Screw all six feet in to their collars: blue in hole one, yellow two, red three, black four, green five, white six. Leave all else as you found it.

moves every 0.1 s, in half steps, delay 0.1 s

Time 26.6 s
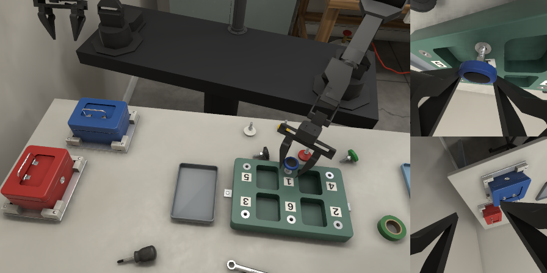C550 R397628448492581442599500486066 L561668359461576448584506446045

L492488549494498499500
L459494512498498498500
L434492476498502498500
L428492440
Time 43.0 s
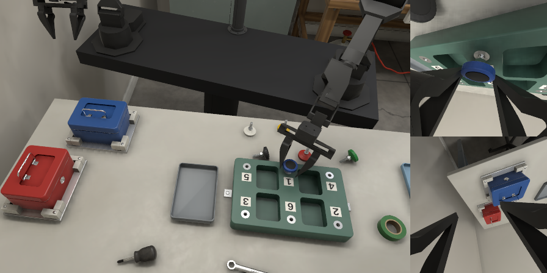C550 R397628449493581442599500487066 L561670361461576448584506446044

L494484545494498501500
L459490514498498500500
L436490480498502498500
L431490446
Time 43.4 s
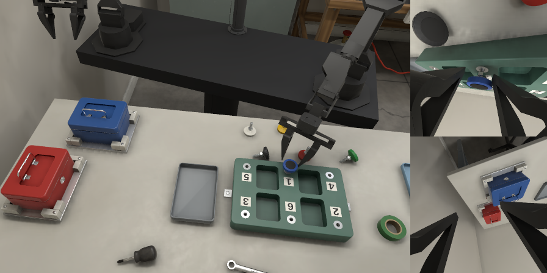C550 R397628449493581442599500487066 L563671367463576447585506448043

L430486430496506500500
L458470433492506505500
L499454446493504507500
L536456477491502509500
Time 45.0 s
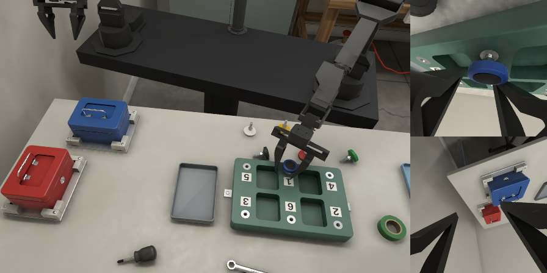C550 R397628449493581442599500487066 L557671357464577448585504447041

L559466505493498507500
L550468520
hold
R500484500
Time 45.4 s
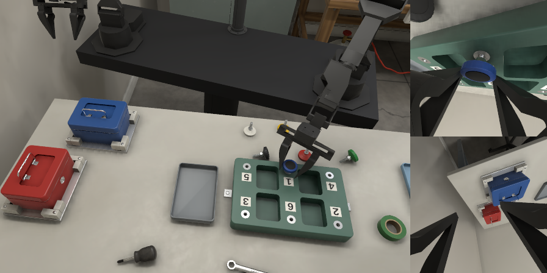C550 R397628449493581442599500487066 L560671359461576448584506446044

hold
hold
hold
hold
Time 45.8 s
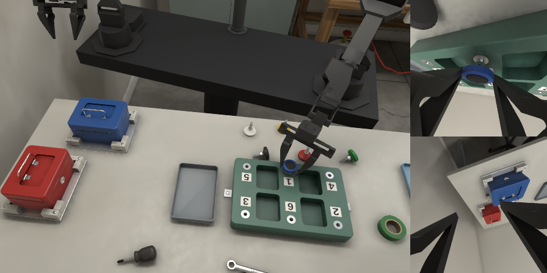C550 R397628449493581442599500487066 L561671360461576448584506445044

L544470502
L554472525490496501500
L532476541492496501500
L496482541
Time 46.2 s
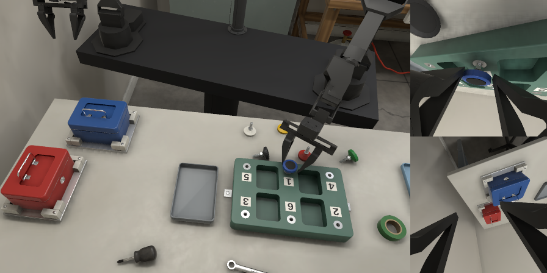C550 R397628449493581442599500487066 L563671364461576448583505445044

L459488510496496500500
L434490478498500498500
L431490444
L429488428496506500500
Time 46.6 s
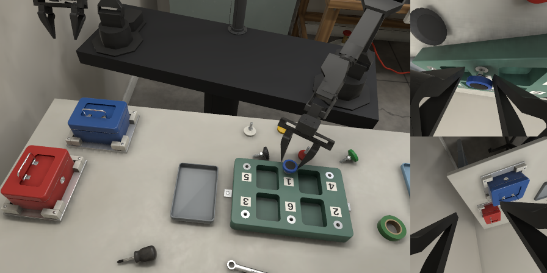C550 R397628449493581442599500487066 L562671364465577447587505450044

L458474433494506505500
L499462444493506507500
L536460477
L559466509493498507500
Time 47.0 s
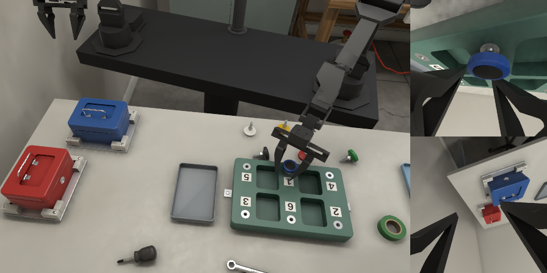C550 R397628449493581442599500487066 L557671356463576447584504446041

L560468543
L561470559
L533474557492498501500
L494478547494498501500
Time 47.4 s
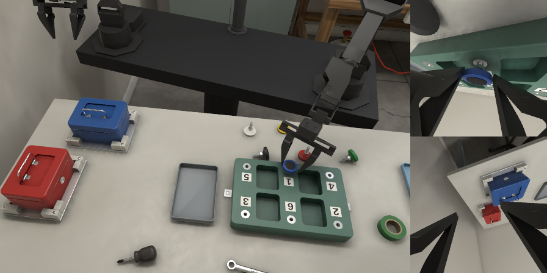C550 R397628449493581442599500487066 L562671362461576448584506446044

L459486514496498500500
L436490480498502500500
L433490446
L430486432
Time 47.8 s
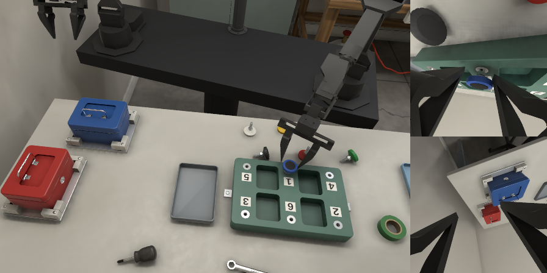C550 R397628449493581442599500487066 L562671366464577447586505450044

L458476435494506503500
L499466446495504507500
L534462477493502507500
L559468509493498507500
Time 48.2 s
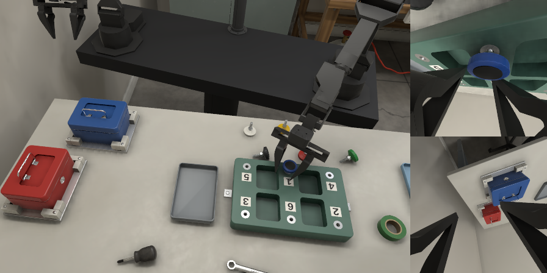C550 R397628449493581442599500487066 L557671356463577447584504446041

L562470543
L563472559
L533474555492498503500
L496476545
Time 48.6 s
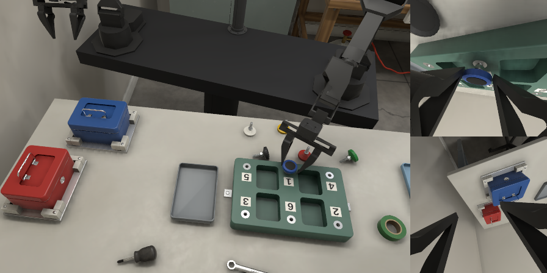C550 R397628449493581442599500487066 L563671364461576448584506446044

L461484511496498500500
L436488482496502498500
L435488445496504498500
L433484428
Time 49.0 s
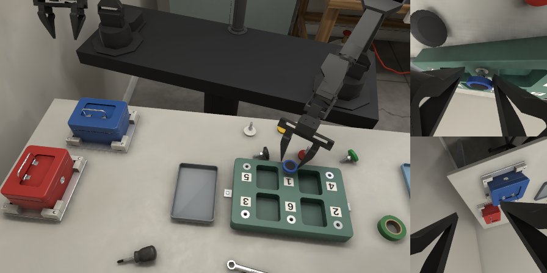C550 R397628449493581442599500487066 L562672365465577447587505450045

L460476433
L501468444495504507500
L536462475
L559464507493496507500
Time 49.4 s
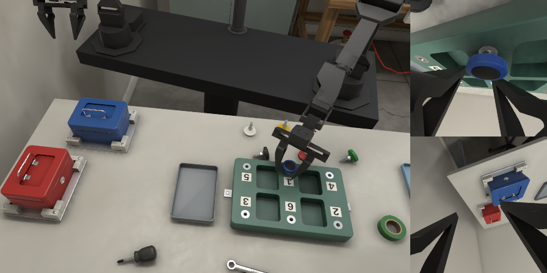C550 R397628449493581442599500487066 L558671356463577448584504446041

L560466541493496507500
L563466555
L533468555490498503500
L496470547492498503500
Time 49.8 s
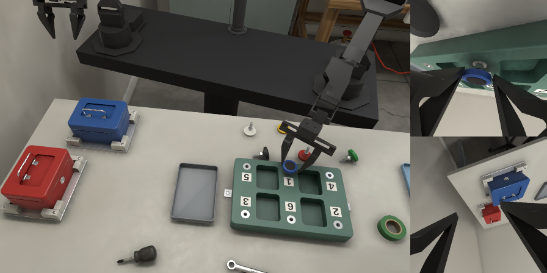C550 R397628449493581442599500487066 L563671364461576448584506446044

L463480513494498501500
L438490481496502498500
L435490445
L432488430496506500500
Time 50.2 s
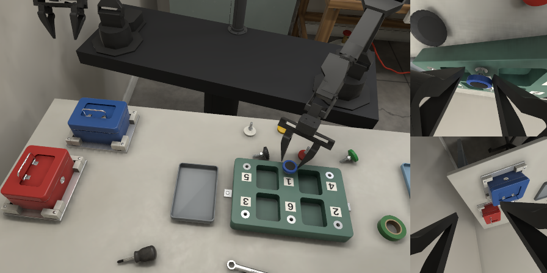C550 R397628449493581442599500487066 L562671365465577447586505450045

L462484433
L501478446497504506500
L536472477495502507500
L556468503493498507500
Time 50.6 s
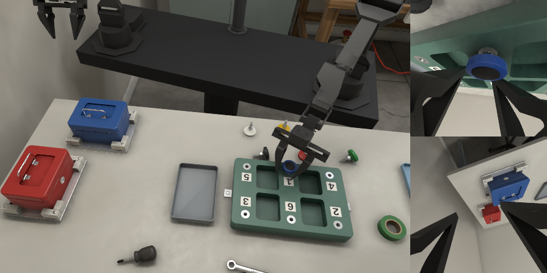C550 R397628449493581442599500487066 L558671356463577448584504446041

L548468516493496507500
L545466508
hold
hold
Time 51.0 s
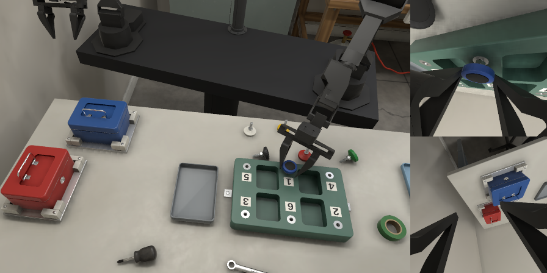C550 R397628449493581442599500487066 L561671360461576448584506446044

hold
L530466479
hold
L533466483
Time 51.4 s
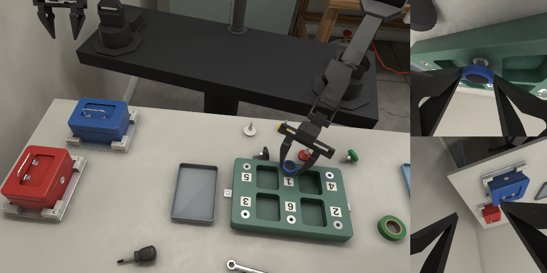C550 R397628449493581442599500487066 L561671360461576448584506446044

L544466500490496501500
L552466522
L527466536
L493466537492496503507
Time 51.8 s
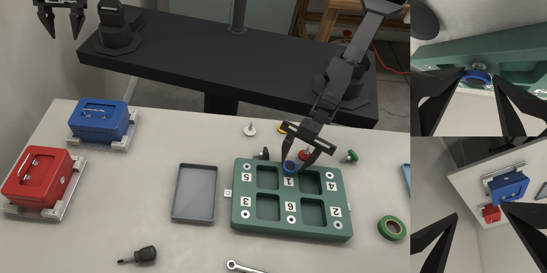C550 R397628449493581442599500487066 L563671364461576448584505445044

L461476507496496502500
L436484480496502500500
L433486448
L432486432496506500500
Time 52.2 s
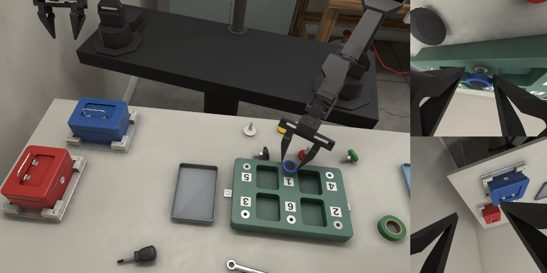C550 R397628449493581442599500487066 L562671364465577447586505450044

L462480437496506502500
L502474450496504504500
L538468479493502507500
L559466507493498507500
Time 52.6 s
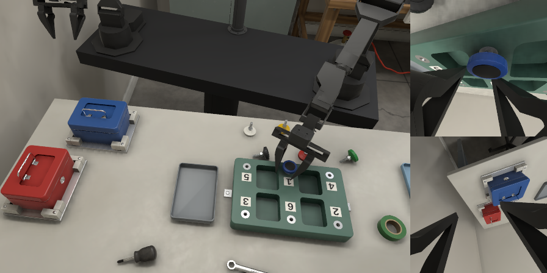C550 R397628449493581442599500487066 L558671357463577448584504446041

L560466539
L563468555
L533470553
L496472543492496503500
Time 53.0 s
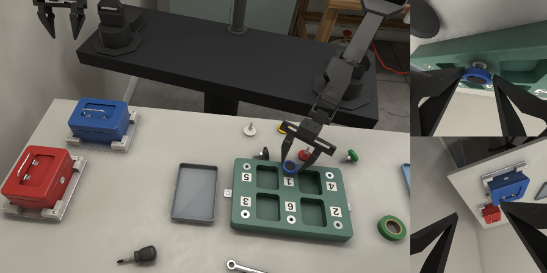C550 R397628449493581442599500487066 L563671364461577449584506446044

L465480509494496503500
L444486479496502500500
L445486449
L446484436
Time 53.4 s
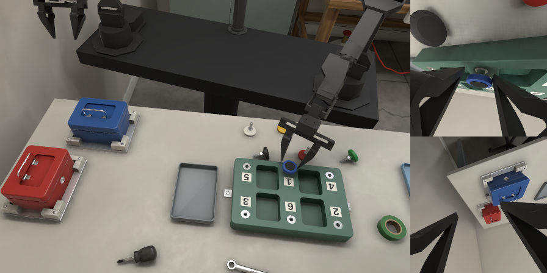C550 R397628449493581442599500487066 L562672365464577447586505450044

L467474449492506503500
L497462464493504507500
L521460486
L535464507493498507500
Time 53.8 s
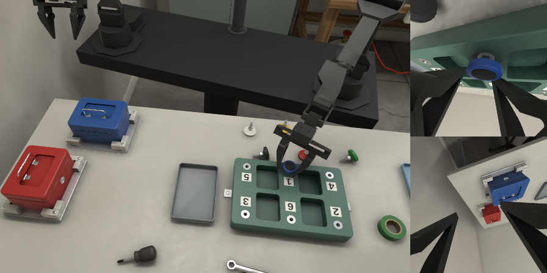C550 R397628449493581441599500487066 L559671359463577447584504447041

L537464529
L536466539492498505500
L519466536
L496468526
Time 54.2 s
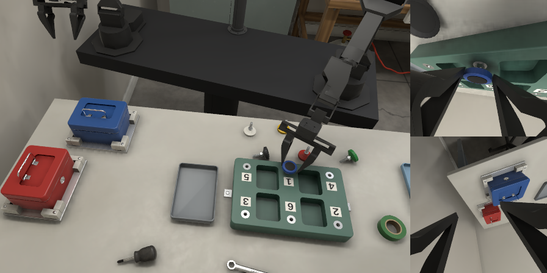C550 R397628449493581441599500487066 L563671364462576448584505447043

L474478504494500503500
L458486480496502500500
L452488460
L451488448
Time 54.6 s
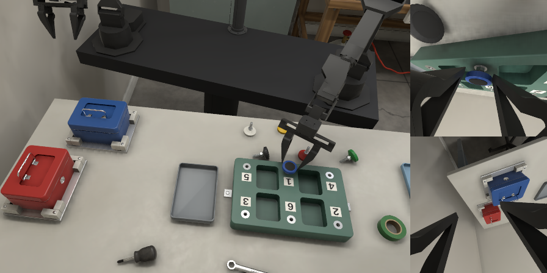C550 R397628449493581441599500487066 L562671364464577447586505449043

L470482450496504502500
L492476459
L517468482495500507500
L533466505493498507500
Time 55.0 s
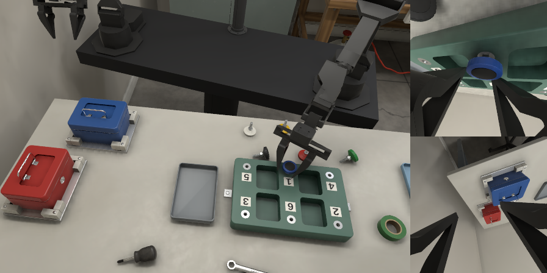C550 R397628449493581441599500487066 L559671358463577448584504447041

L529466515
hold
hold
hold
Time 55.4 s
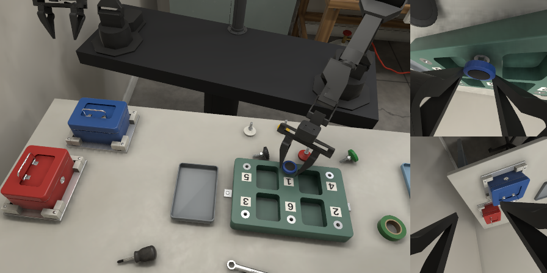C550 R397628449493581441599500487066 L561671360462576447585506447043

L508472501494500501503
L501476508494500501493
L497476508
hold
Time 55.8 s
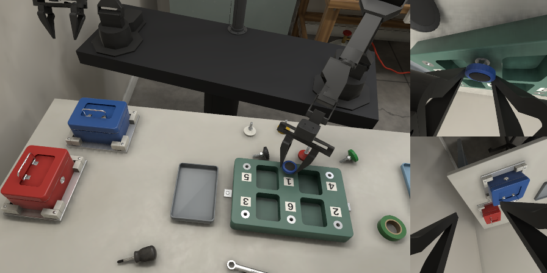C550 R397628449493581441599500487066 L561671361462576447585505447039

hold
L498478504496504502496
L500486502498516500500
L500496500500530500500
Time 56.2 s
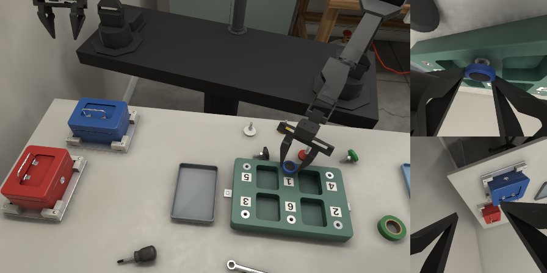C550 R397628449493581441599500487066 L561671361462576447585505447039

L498498500500542500500
L498496498500546502500
L498496496500548504500
L496494496500546504526
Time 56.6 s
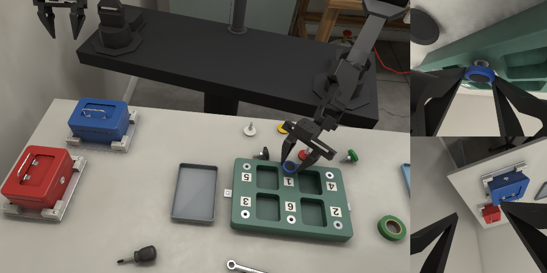C550 R397628449493581441599500487066 L561671362452576456570503429040

L497494494500534504500
hold
hold
hold
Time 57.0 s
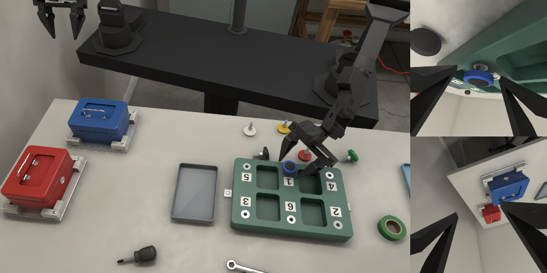C550 R397628449493581441599500487066 L561672363445577467556504417066

hold
L497462492494500505500
L499436492495496507500
L502404500501488512500
L505374508512478519500
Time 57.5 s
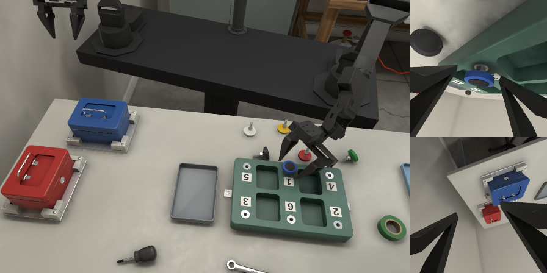C550 R397627449493581441599500487066 L561672363445577468556506417066

L510368527529466528500
L518384549547456532494
L522406564561448531500
L525428574571444526500
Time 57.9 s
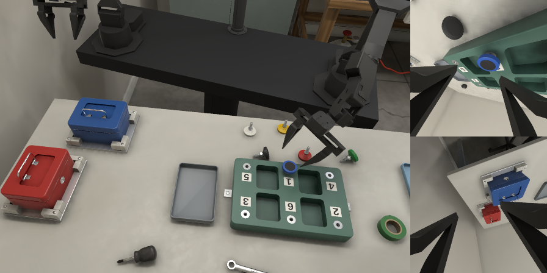C550 R397627449493581441599500487066 L562660367442577472567525430066

L527452582578444519500
L530468586579446513500
L528480586581446509500
L526492586583448503500
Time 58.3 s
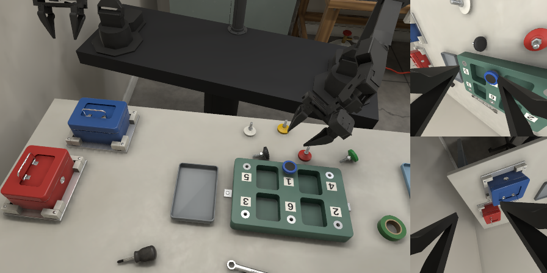C550 R397627449493581441599500487066 L566655379440579487579555472060

L523510584586448494500
L521524580589450488500
L521534578591452480500
L518544573590454476500
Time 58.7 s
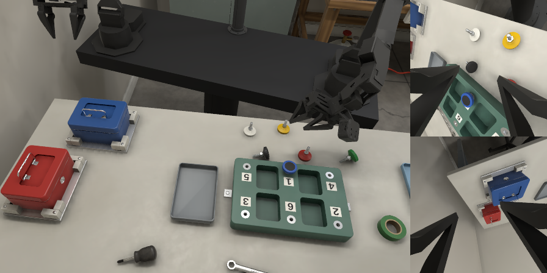C550 R397627449493581441599500487066 L569657392442581509580555523060

L512552563588460470500
L505554552582464469500
L498554540570472472500
L490548527554480477500
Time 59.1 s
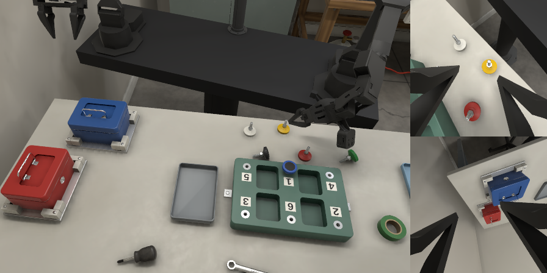C550 R397627449493581441599500487066 L572665402449579534575522562060

L490540519535488487500
L491532513519494492500
L493518507
hold
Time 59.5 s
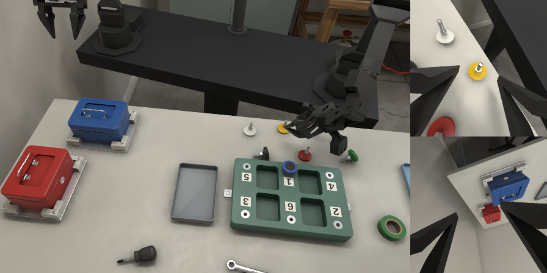C550 R397627449493581441599500487066 L571673406454574549570498571060

L496504502
hold
hold
L495506507
L493516511
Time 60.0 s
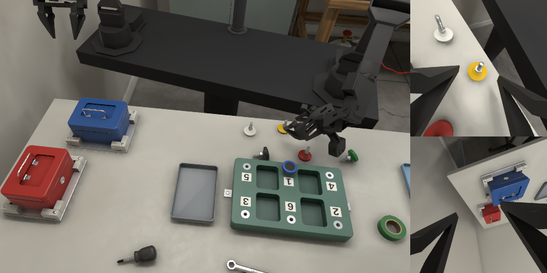C550 R397627449493581441599500487066 L571674406454574549570496571060

L487530517
L484542521
L482546522
L483546518
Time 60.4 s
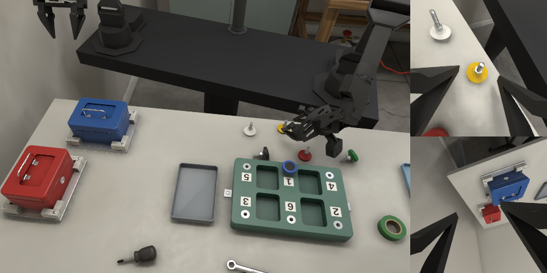C550 R397627449493581441599500487066 L570678408454574549570496571060

L487536513
L489526509
L493516507
hold
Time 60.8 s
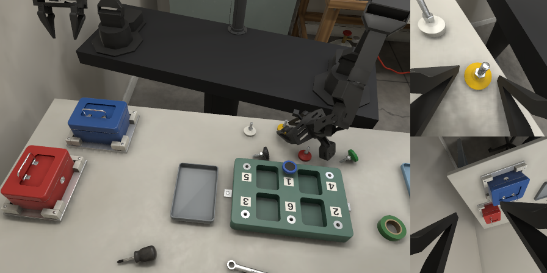C550 R397627449493581441599500487066 L568684410454574549570496571060

L497506506502500500460
L497506506502500500460
L497506506500500500460
L497506506500500500490
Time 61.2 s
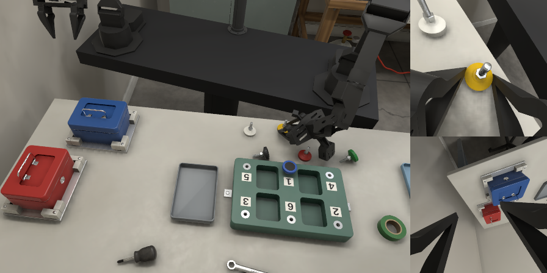C550 R397627449493581441599500487066 L567684410453574549570497572039

L497506506500500500490
L497506506500502500490
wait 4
L498482500496502498500
L499458494492502497500
L507438491490502483500
L517422486489500465500
L530418479483494445500
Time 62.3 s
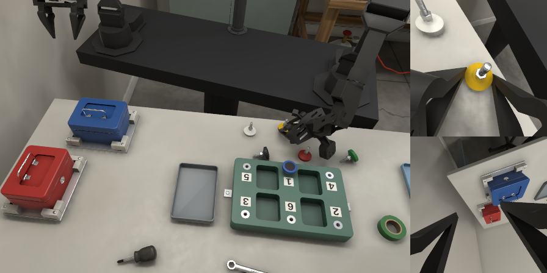C550 R397627449493581441599500487066 L568682411456575550570493571039

L542424476480488428500
L552434473475482418500
L558444473472476414500
L560460473468474412500
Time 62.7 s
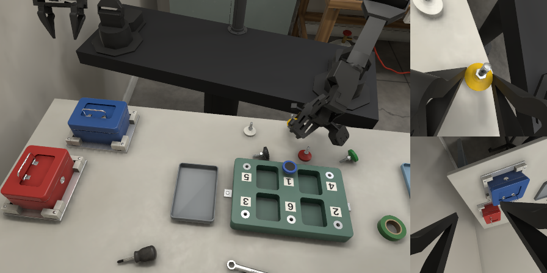C550 R397627449493581441599500487066 L575675409484588545558472576039

L560476473466474413500
L558482473460474413500
L556488475458474413500
L556496479454476414500
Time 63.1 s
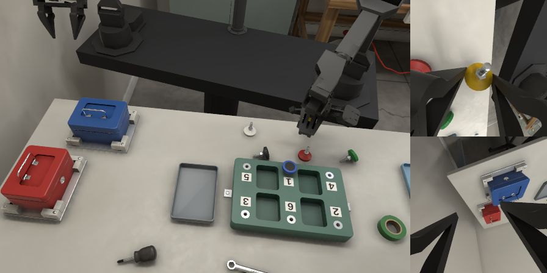C550 R397627449493581441599500487066 L585672406523592531529463588039

L557502483452482414500
L551506483448488416500
L545512484449494420500
L535518487456498430500
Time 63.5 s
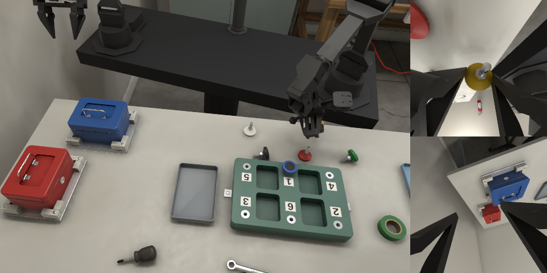C550 R397627449493581441599500487066 L594672403560579516502479598039

L525524490463504443500
L515528493474506460500
L508530497484506475500
L504524500
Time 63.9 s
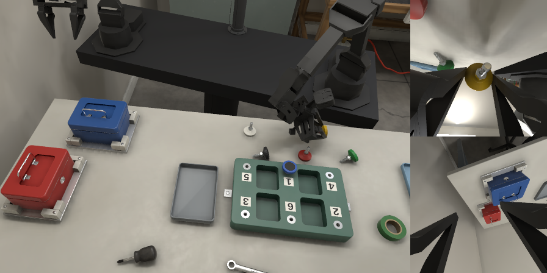C550 R397627449493581441599500487066 L598676401582557501498501600039

L502518500
hold
hold
hold
